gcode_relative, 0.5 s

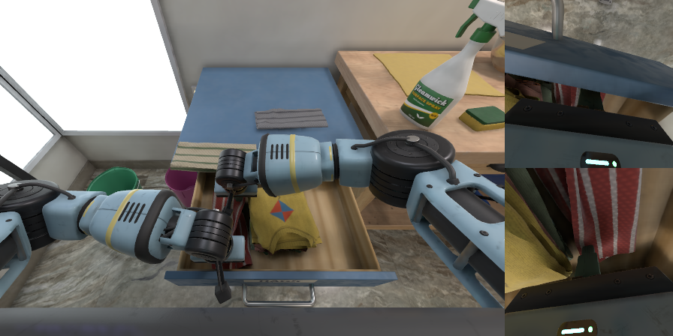R 516 43 24, 21 0 -98, 0 100 0, 0. L 338 72 23, 6 -1 -100, -1 100 -1, 0. Base. Head 0 52. Camera 207 0 570, 62 0 -79, 0 -100 0

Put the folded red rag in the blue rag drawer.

T2 G91 G1 X0.0 Y-19.2 Z2.8
